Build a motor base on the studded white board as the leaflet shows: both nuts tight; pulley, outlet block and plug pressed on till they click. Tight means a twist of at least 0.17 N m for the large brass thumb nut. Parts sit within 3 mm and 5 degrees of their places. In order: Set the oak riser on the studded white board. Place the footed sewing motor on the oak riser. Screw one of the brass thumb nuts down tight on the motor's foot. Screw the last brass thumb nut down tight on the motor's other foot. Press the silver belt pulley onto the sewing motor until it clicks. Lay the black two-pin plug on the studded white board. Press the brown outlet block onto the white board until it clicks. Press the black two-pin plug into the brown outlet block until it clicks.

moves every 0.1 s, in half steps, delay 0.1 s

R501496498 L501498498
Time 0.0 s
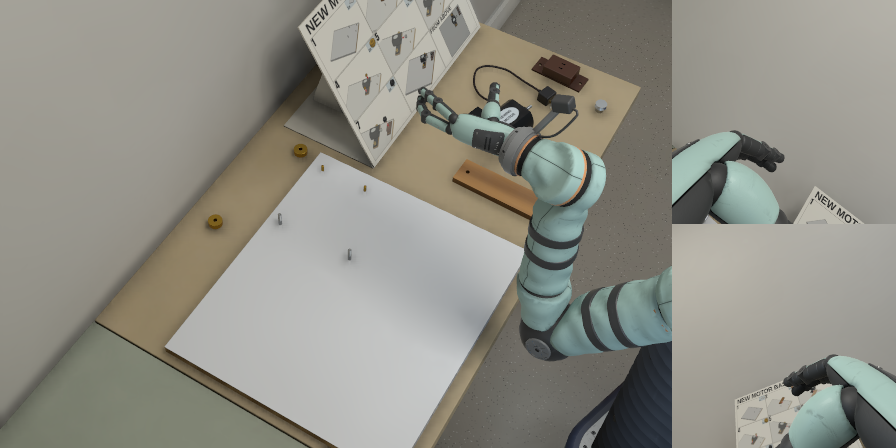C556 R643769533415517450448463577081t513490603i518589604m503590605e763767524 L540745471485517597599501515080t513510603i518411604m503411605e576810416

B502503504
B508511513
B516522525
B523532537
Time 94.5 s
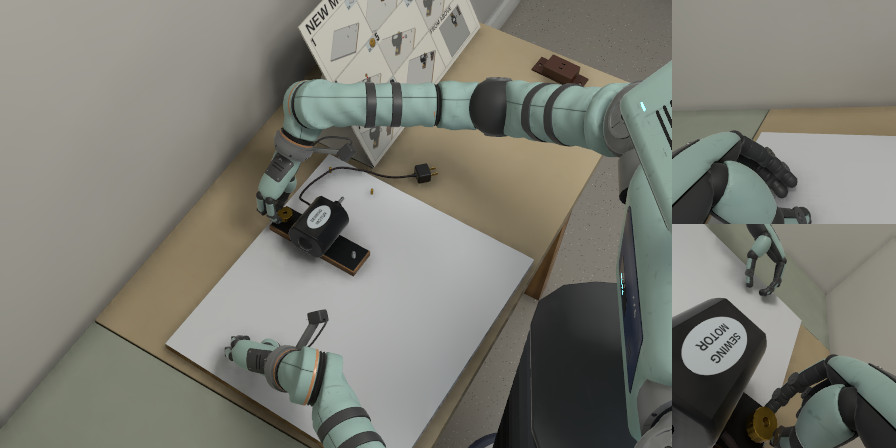C556 R474826480499600499431498428000t505532603i519547605m505538559e560782499 L467831421500578562600502497019t512477604i517445605m503445605e526783330

Rt512508496i497489495
hold
Rt510506497 Lm496480504
Rt506505498
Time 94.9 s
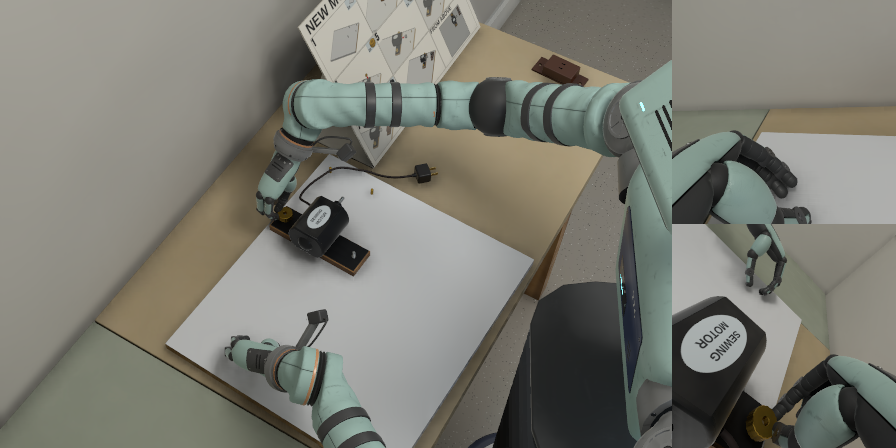C556 R473826480499600499431498428000t508535601i514546603m505538559e560782499 L467831421500578562600502497019t512477604i517445605m503445605e526783330

Rt506497501i501498499 Lm496479505
Rt506487504i499508502
Rt506481504i498513502
hold
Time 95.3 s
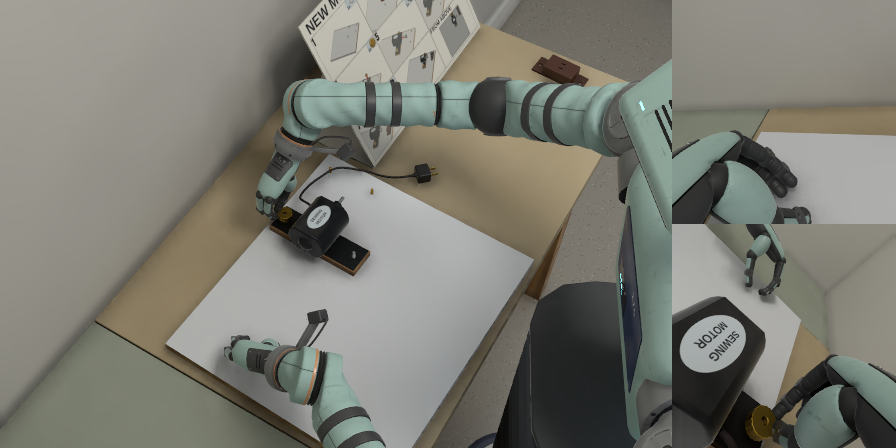C556 R473826480499600499431498428000t508535600i514547604m505538559e560782499 L467831422500578562600502497019t512477604i517445605m503445604e527783330

Lm496479505
Rt503497500
Lm496480505
R498500499
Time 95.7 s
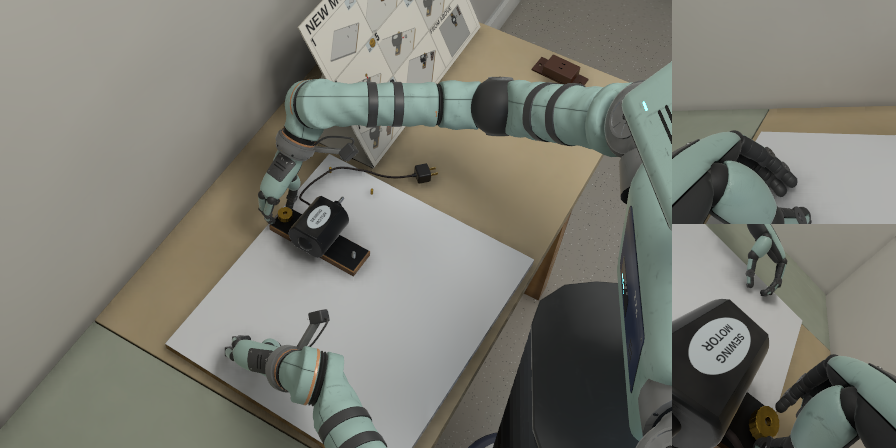C556 R474826480499600499431498428018t512517604i512559605m505538559e561782499 L467831421500578562600502497020t512477604i517445605m503444605e527783330

Rt500501501i500501500m500500501
Rt500502501m500500502 Lm496481505
Rt500500501i500499500m500499503
Ri500494500
hold
Ri501494500 Lm496482506
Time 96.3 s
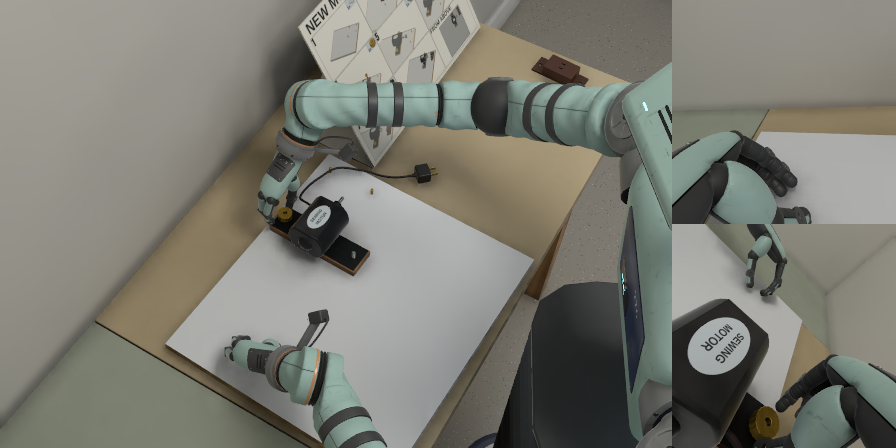C556 R474826480499600499431498428017t512517605i512556606m505537562e561782499 L467831421500578562600502497020t512477604i517445605m503444605e527783330

Ri501494500
Ri501494500
Ri500494500
Ri501494500
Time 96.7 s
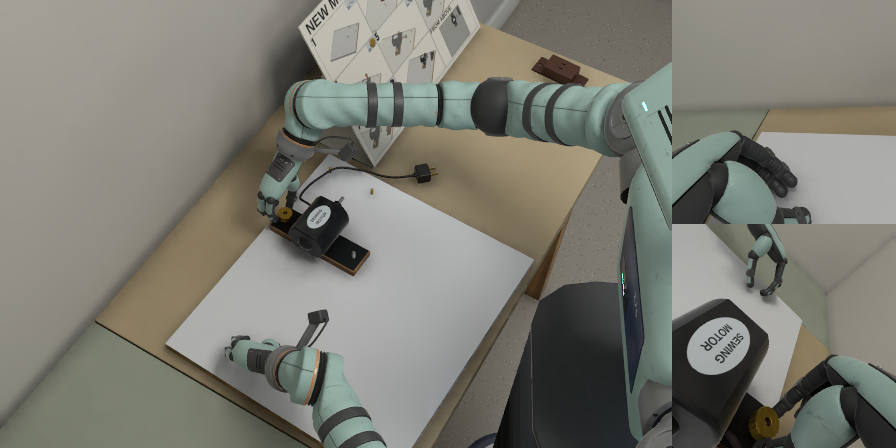C556 R474826480499600499431498428014t512516605i513550606m505537562e561782499 L467831421500578562600502497019t512477604i517445605m503445605e526783330

Rt501508499i501495498
Rt501512497i501492496m500500498 Lm496481505
Rt501511498m500500497
Rt501511498i501491497
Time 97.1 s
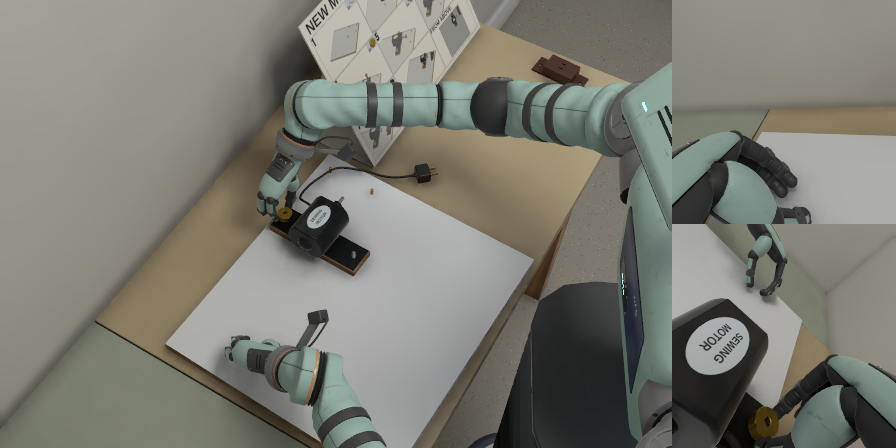C556 R474826480499600499431498428011t512519605i513548605m505537561e561782499 L467831421500578562600502497019t512477604i517445605m503445605e526783330

Rt502511498i502490497m500500497
Ri502489497
Rt502512498i502488496m500500497
Rt502519495i503482493m500500499
Rt501507498i501493497m500500502 Lm496480505
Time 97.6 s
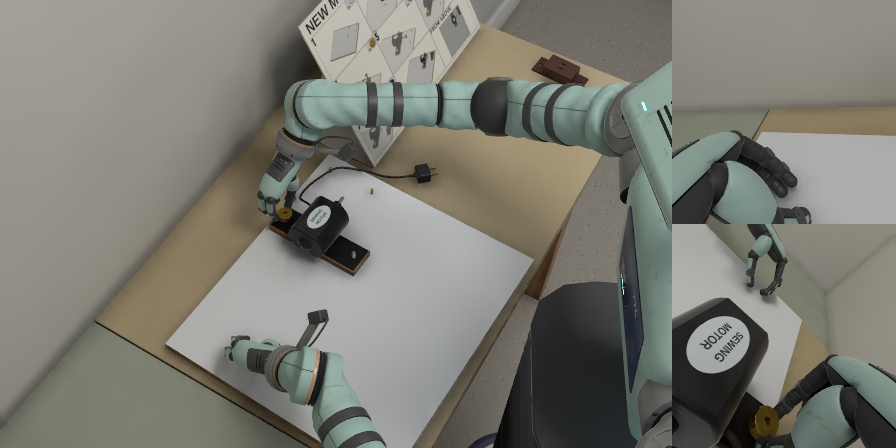C556 R474826480499600499431498428009t512520605i513547606m505537557e561782499 L467831421500578562600502497019t512477604i517445605m503445605e526783330

Rt500495500i501505500m500500503
Rt499495500i502505500m500500504
Rt495497500i506503500
Rt490502500i509498500m500500502
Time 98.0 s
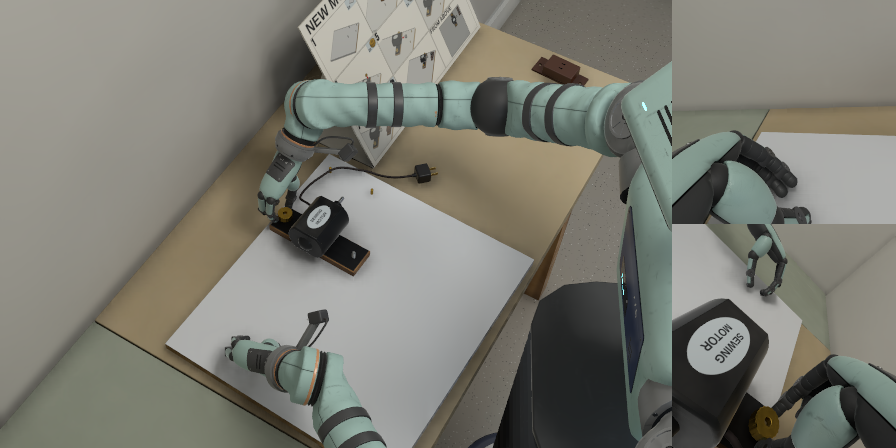C556 R474826480499600499431498428016t510516605i516552606m505537561e561782499 L467831421500578562600502497019t512477604i517445605m503444605e526783330

Rt489505500i510495500m500501502
Rt493507500i506494500
Rt502510500i499490498
Rt510514499i492484495m500500501
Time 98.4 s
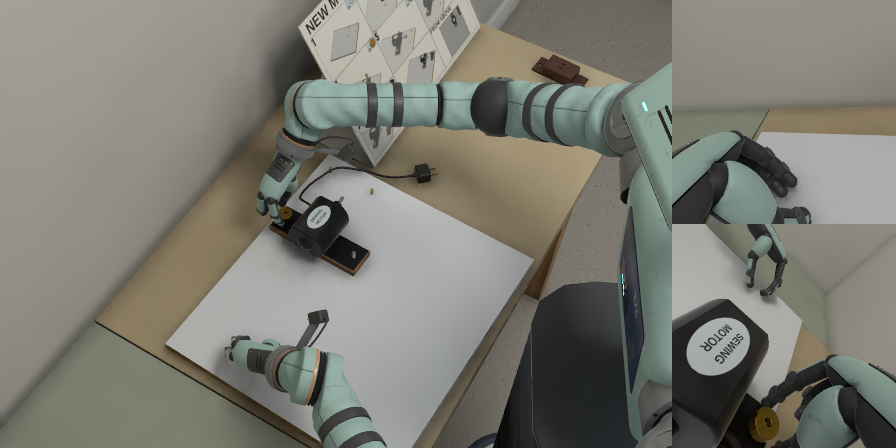C556 R474826480499600499431498428007t500523605i526547606m505538563e561782499 L467831421500578562600502497019t512477604i517445605m504444605e526783330

Rt512516498i489481493
Rt513509499i491483494
Ri490484493m500500501
Rt512510497i494484492
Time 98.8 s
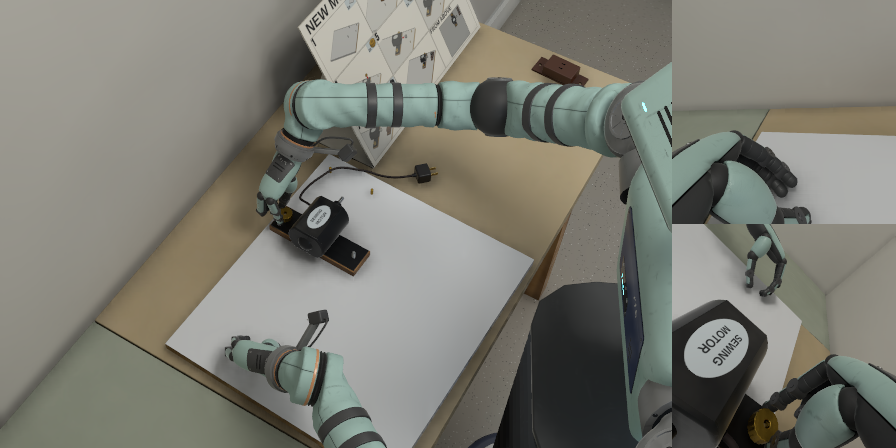C556 R474826480499600499431498428004t505525605i520546607m505537564e560782499 L467831421500578562600502497019t512477604i517445605m504445605e526783330

Rt512511496
Rt511511496i493484491
Rt511512496i498484492 Lm495479505
Rt511513496
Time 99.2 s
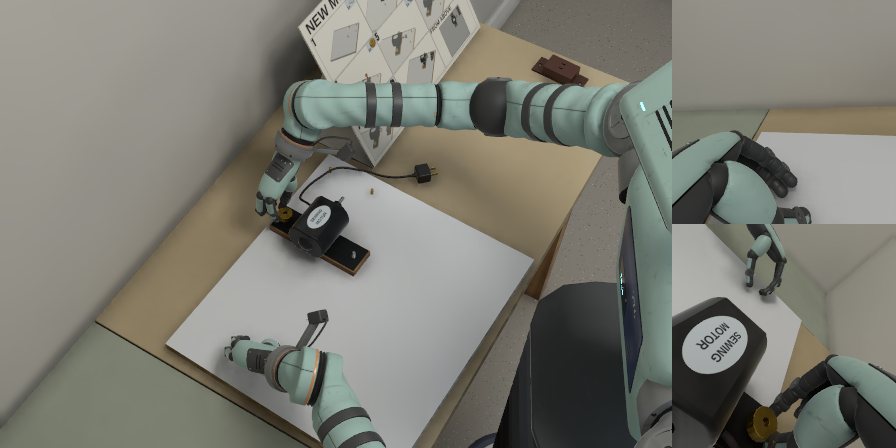C556 R474826480499600499431498428004t507525604i518547606m505537564e560782499 L467831421500578562600502497019t512477604i517445605m504445605e526783330

Rt511513496
Rt511514496i500483493
Rt506494501i497502500
Rt506490501i498505500 Lm496478505
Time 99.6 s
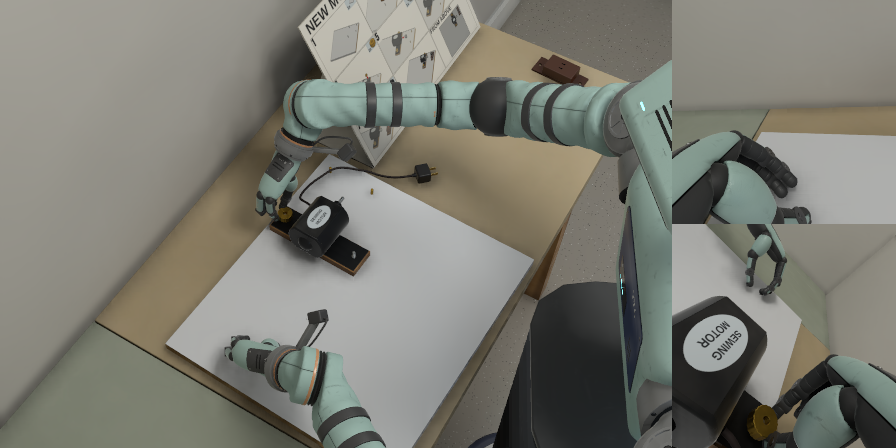C556 R474826480499600499431498428004t508525604i514546606m505537564e561782499 L467831421500578562600502497019t512477604i517445605m503445605e526783330

Rt504491501i499506500
Rt498496500i503503500
Rt492500500i509500500
Rt488504500i512496500
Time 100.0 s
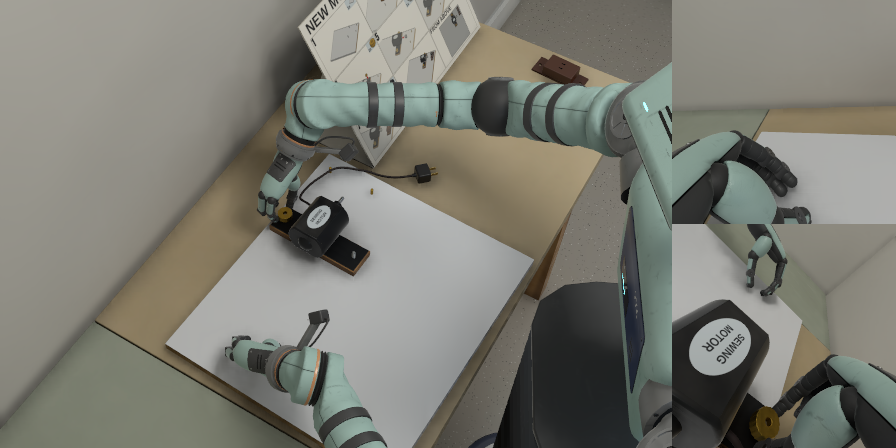C556 R474826480499600499431498428016t508516605i517552606m505538564e561782499 L467831421500578562600502497020t512477604i517445605m503444605e527783330

Rt490506500i509495500
Rt497509500i502492499
Rt506513499i494486496
Rt512516498i490481494
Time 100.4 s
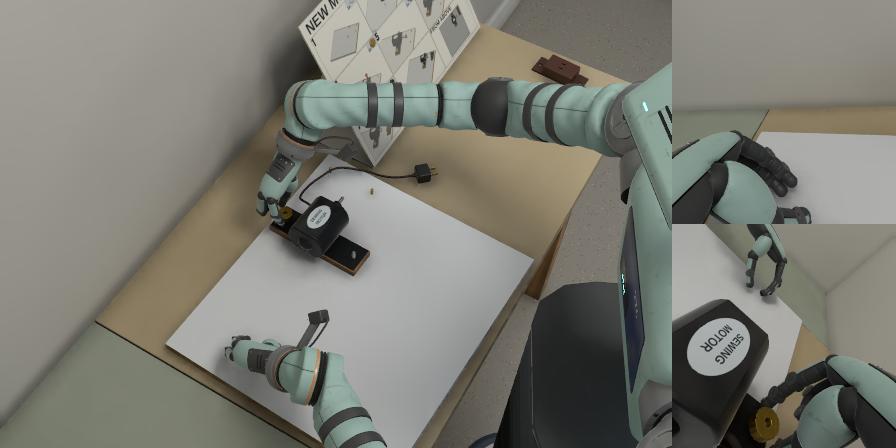C556 R474826480499600499431498428005t502525605i525547606m505538564e561782499 L467831421500578562600502497020t512477604i517445605m504444605e527783330

Rt514509499i491483494 Lm495480504
Rt513508499i491484493
Rt512509498i491484492 Lm495480505
Rt512511497i491484492
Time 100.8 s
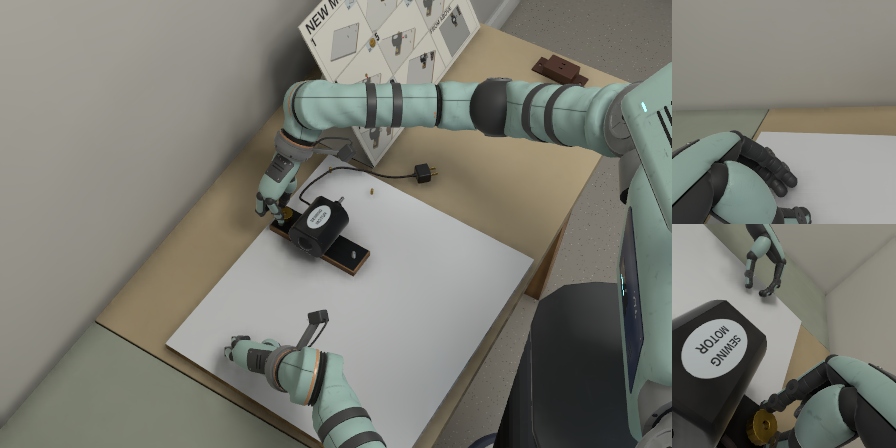C556 R474826480499600499431498428005t505524605i524545606m505538564e560782499 L467831421501578562600502497019t512477604i517445605m503444605e526783330

Rt512513496
Rt512514495i495483491
Rt511515495
Rt511516495i496482492
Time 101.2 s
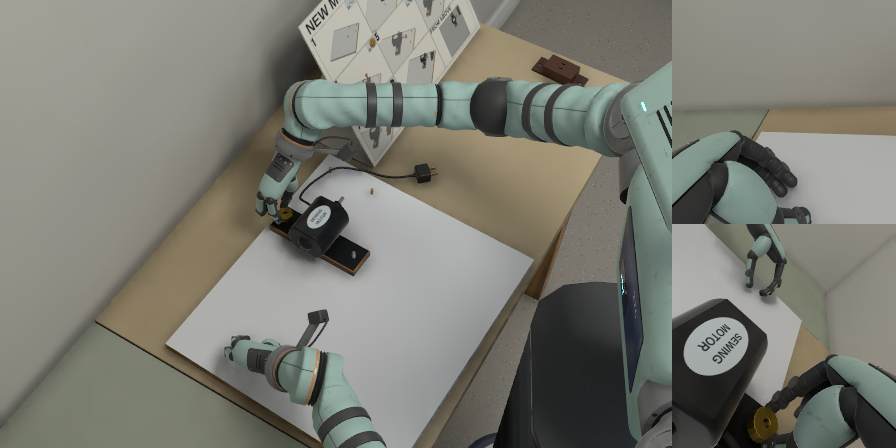C556 R474826480499600499431498428007t507523604i519547606m505538564e560782499 L467831422500578562600502497019t512477604i517445605m503444605e526783330

hold
Rt505496501i496501500
Rt504494501i498504500
Rt503493500i498505499
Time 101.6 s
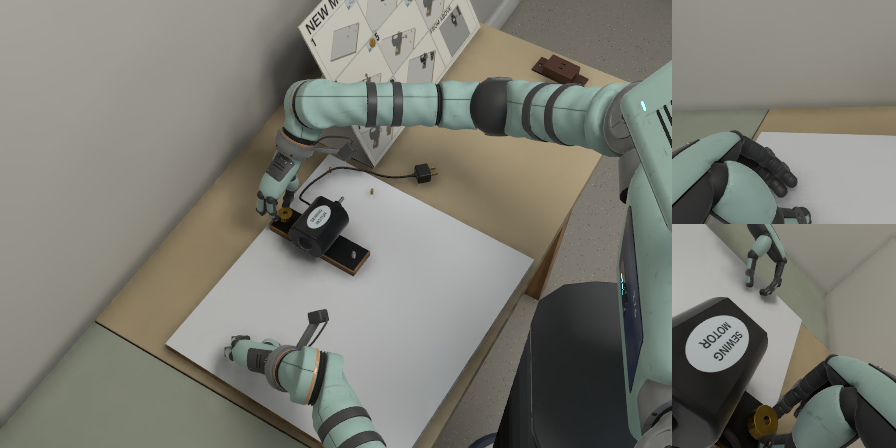C556 R474826480499600499431498427012t510519605i514549606m505538564e561782499 L467831422500578562600502497019t512477604i517445605m503444605e526783330

Rt500496500i501503500 Lm496480505
Rt494499500i506501500
Rt489503500i511497500
Rt488506500i510495500
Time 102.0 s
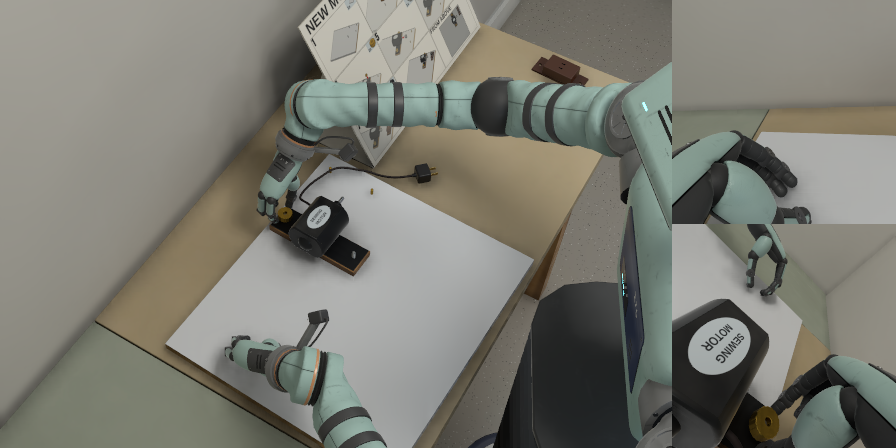C556 R474826480499600499431498428016t506516605i519552606m505538564e561782499 L467831421500578562600502497020t512477604i517445605m503444605e527783330

Rt494507500i505493500
Rt503511499i498489497
Rt511515498i492483494
Rt513516497i490480492
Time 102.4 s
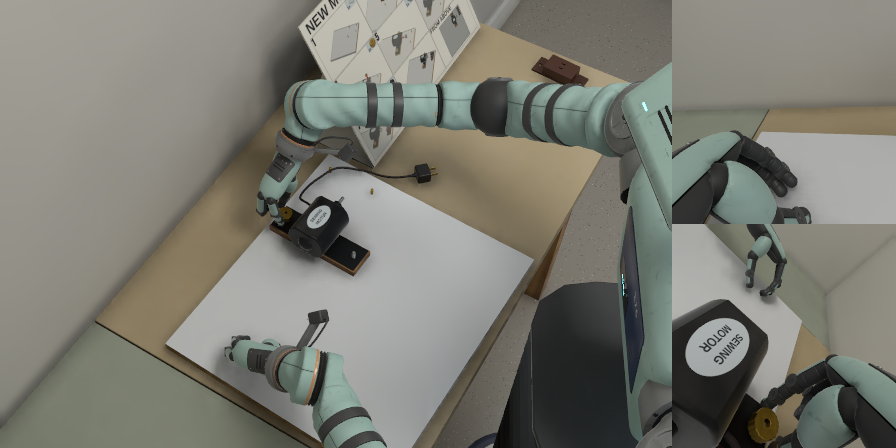C556 R474826480499600499431498428004t502525605i525546606m505538564e561782499 L467831421500578562600502497020t512477604i517445605m503444605e526783330

Rt512508499i491484494
Rt512507499i492484493 Lm496481505
Rt512508498
Rt512510497i493483492
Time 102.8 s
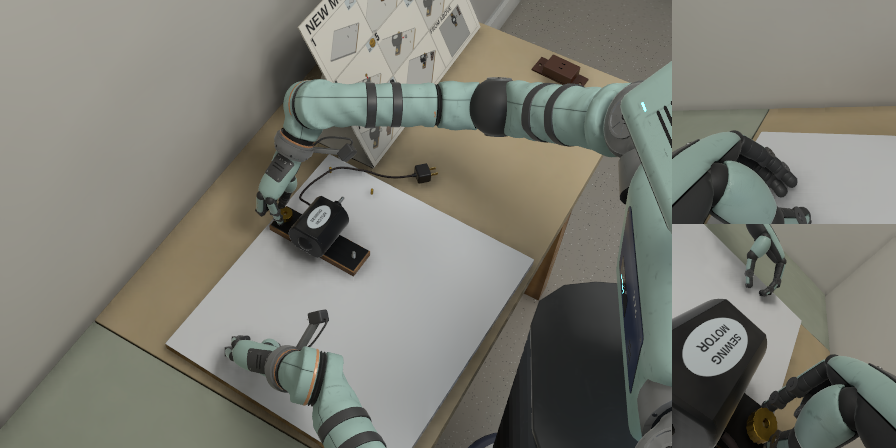C556 R474826480499600499431498428003t505526605i525545606m505538564e560782499 L467831421500578562600502497019t512477604i517445605m503444605e527783330

Rt512511496i491483491
Rt512512496i494483491
Rt511514495i498483492
hold
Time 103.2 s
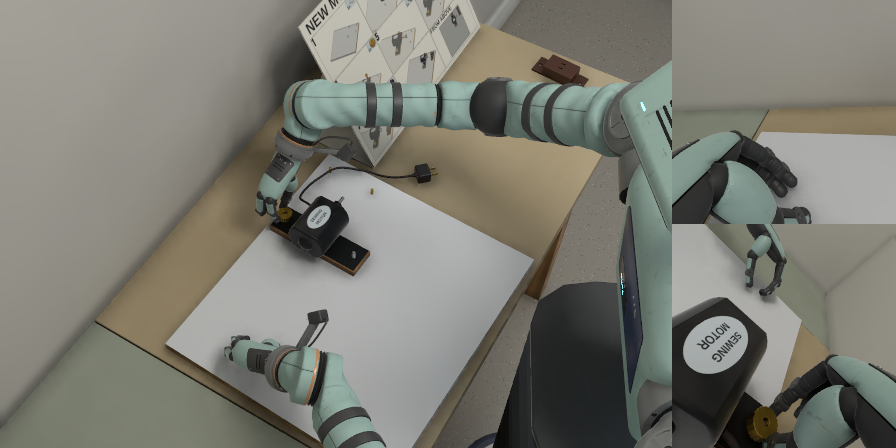C556 R474826480499600499431498428006t508524604i519547606m505538564e560782499 L467831421500578562600502497019t512477604i517445605m503445605e526783330

Ri498482492
Rt505493501i491503500
Rt505490501i491506500
Rt504492501i496505500
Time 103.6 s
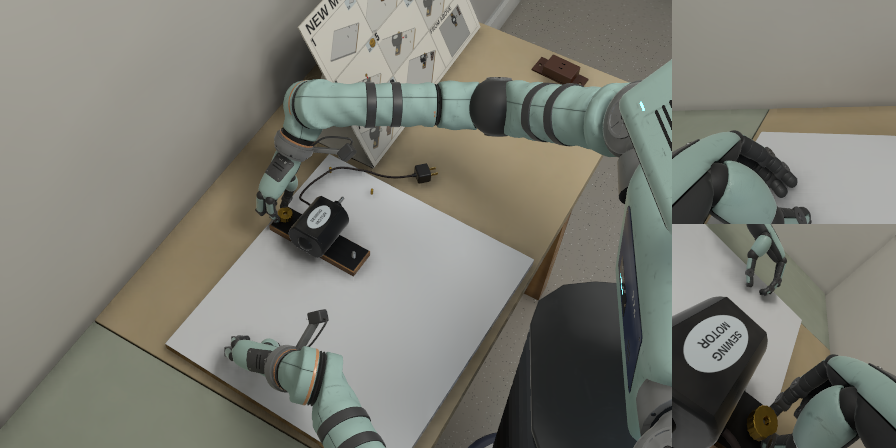C556 R474826480499600499431498428012t510519604i514550606m505538564e561782499 L467831421500578562600502497019t512477604i517445605m503444605e526783330

R499500498t498496500i504502499
Rt491501500i509498500
Rt488505500i512495500
Rt491507500i507494500
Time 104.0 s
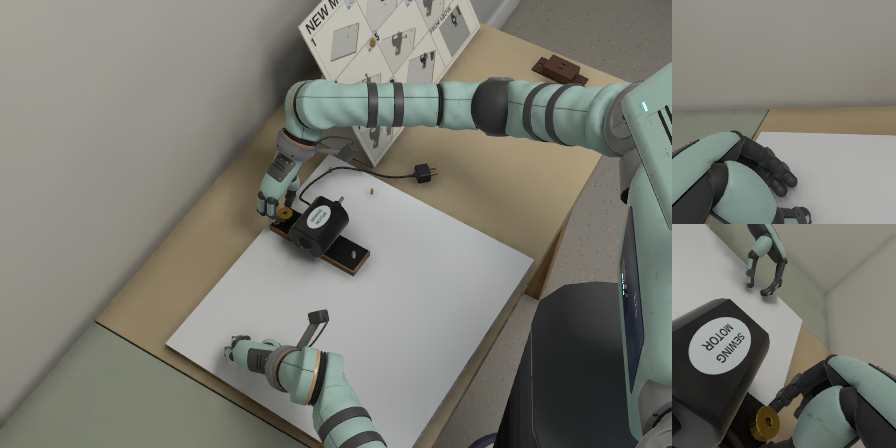C556 R474826480499600499431498428014t503517605i522551606m505538564e561782499 L467831421500578562600502497020t512477604i517445605m503444605e527783330

Rt499509500i500491498
Rt508514499i493485495 Lm496482505
Rt512516498i490481493 Lm496482506
Rt513509499i491483494
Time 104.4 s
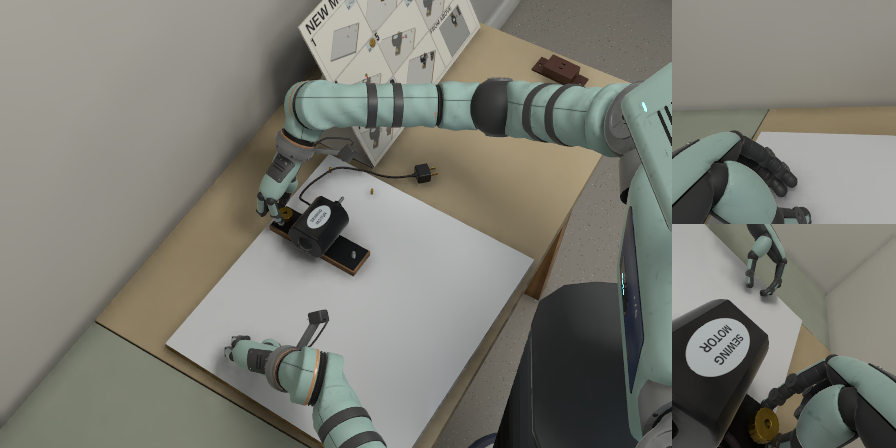C556 R474826480499600499431498428003t503526605i525546606m505538564e561782499 L467831421500578562600502497020t512477604i517445605m504444605e527783330

Ri491484493 Lm496482506
Rt512508498i490483492
Rt512509497i491483491 L501524498
Rt512510496 L501522498
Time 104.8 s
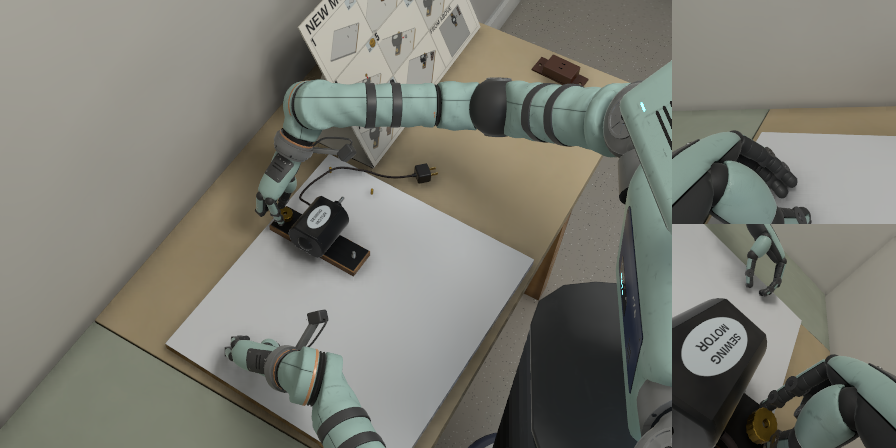C556 R474826480499600499431498428003t505526604i523546606m505538564e560782499 L467831421500578562600502497019t512477604i517445605m504445605e526783330

Rt512512496
Ri498483492
Rt511515495 Lm495481505
Ri501484493 Lm495480505
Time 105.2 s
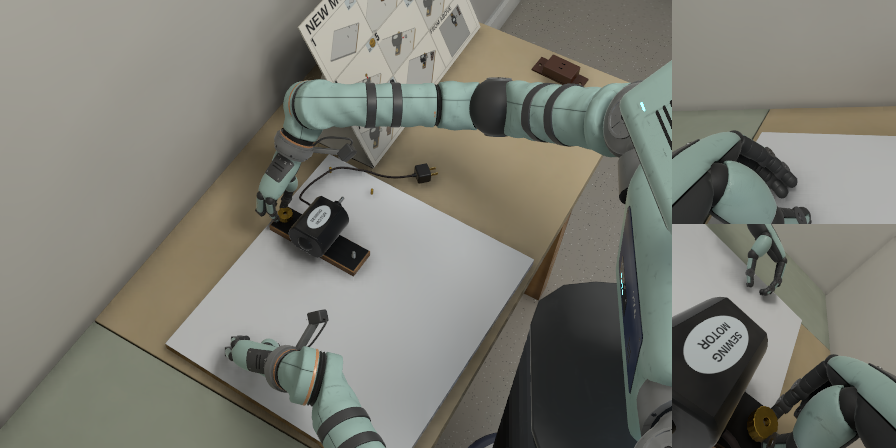C556 R474826480499600499431498428007t509522604i513546606m505538564e561782499 L467831421500578562600502497019t512477604i517445605m503445605e526783330

Rt504497500i500502500
Rt503493500i499505500
Rt503493500i499505500 Lm496480505
Rt499496500i502503500
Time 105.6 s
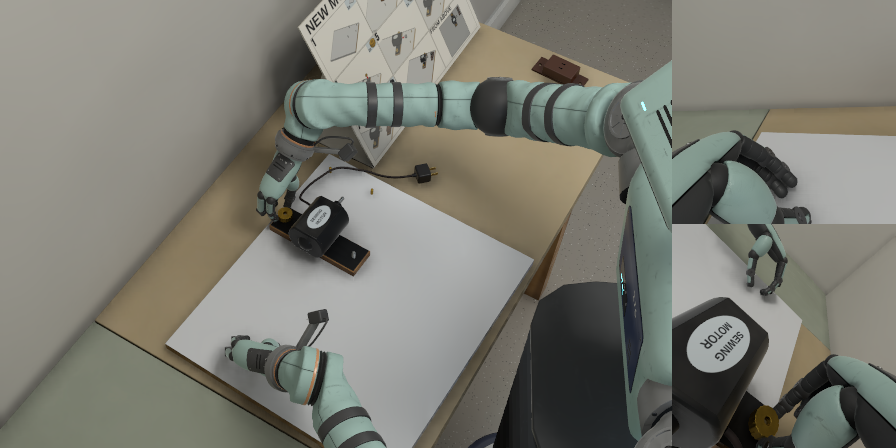C556 R474826480499600499431498427015t512517604i513551606m505538564e561782499 L467831421500578562600502497019t512477604i517445605m503444605e527783330

Rt493500500i508500500
Rt488504500i511497500
Rt489506500i510495500
Rt496508500i504493499
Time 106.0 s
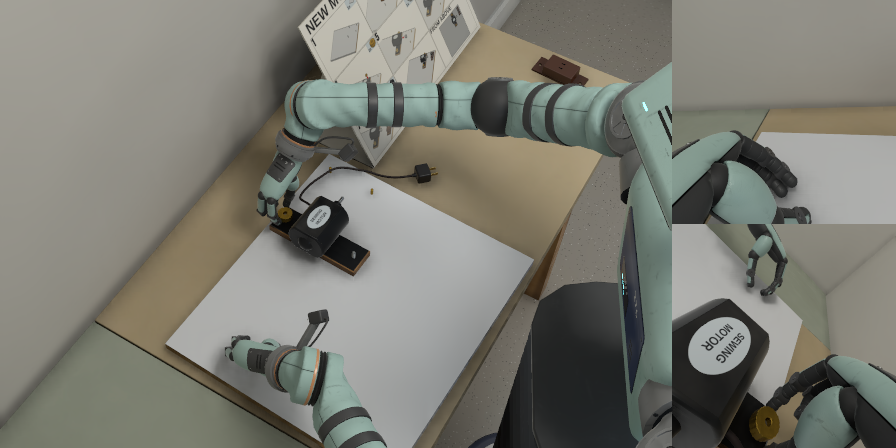C556 R474826480499600499431498428013t501518604i524550606m505538564e561782499 L467831421500578562600502497019t512477604i517445605m503444605e527783330

Rt505512500i496487497
Rt511516498i490482494
Rt514510499i490483494
Ri496485494 Lm496480504
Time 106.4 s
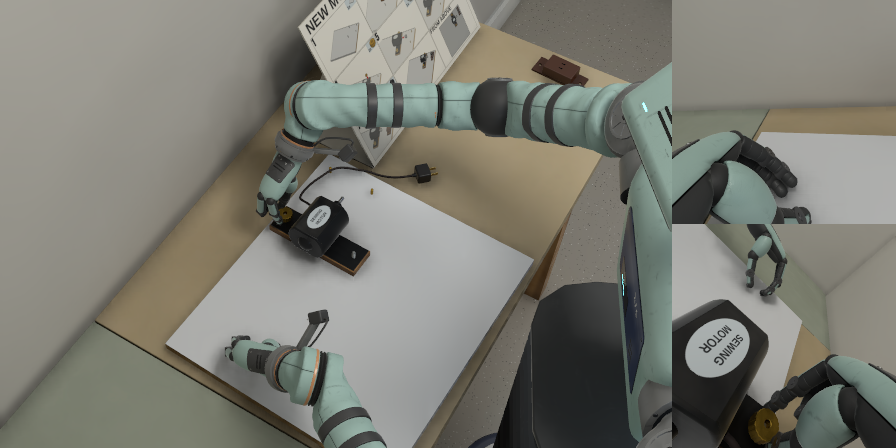C556 R474826480499600499431498428004t505525605i514547606m505538564e561782499 L467831421500578562600502497019t512477604i517445605m503444605e527783330

Rt512510498i505490497
Rt510510497i502489495
Rt510510497i496483492
Rt510510496
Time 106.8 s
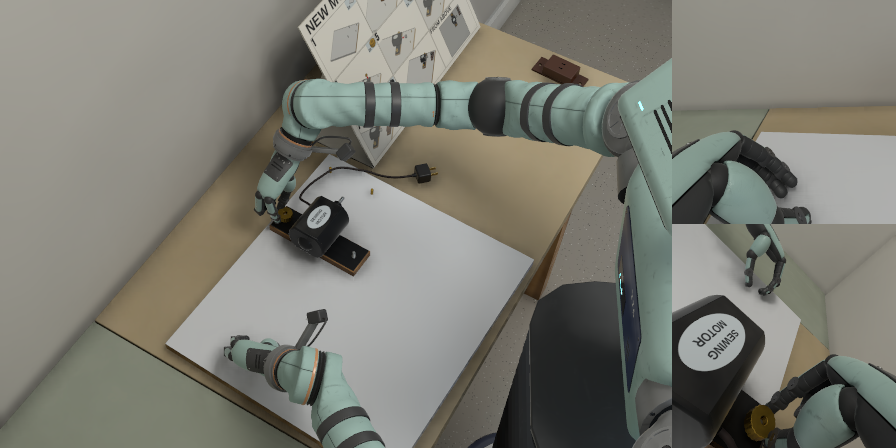C556 R473826480499600499431498428002t507527604i517546606m505538564e560782499 L467831422500578562600502497019t512477604i517445605m503445604e526783330

Ri499485493
Lm496479506
Rt510512496
Rt505493501i500503501
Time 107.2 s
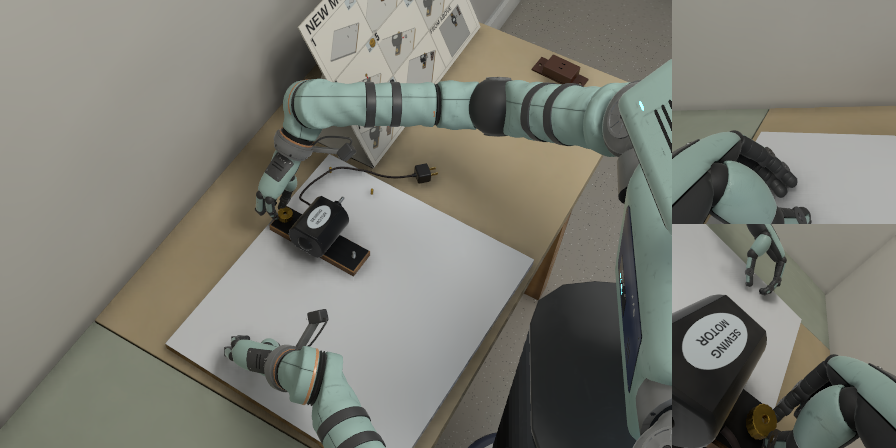C556 R473826481499600499431498428002t508527604i514545605m505538564e560782499 L467831422500578562600502497019t512477604i517445605m503445604e527783330

Rt505490501i499505501
Rt505489501i499507500
Rt503493501i501504500
Rt496498500i506501500
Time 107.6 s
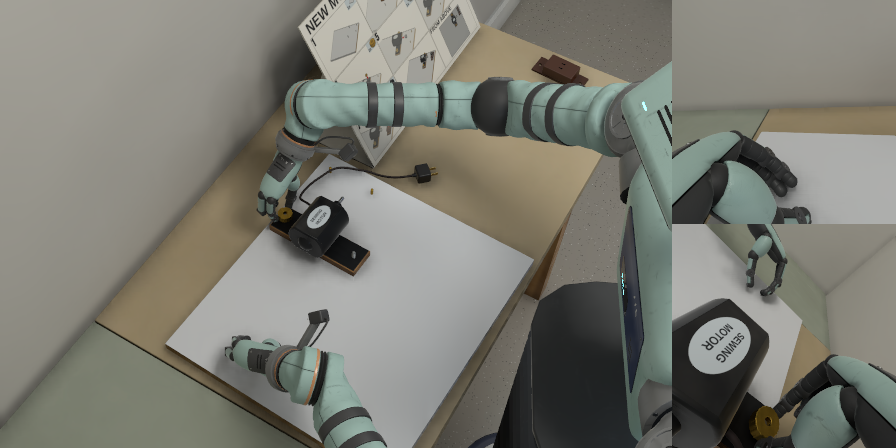C556 R474826480499600499431498427016t512516605i513552606m505538564e561782499 L468831421500578562600502497020t512477604i517445605m503443605e527783330

Rt489502500i510498500 Lm496481505
Rt488506500i511495500
Rt492507500i506494500
Rt501510500i499490498
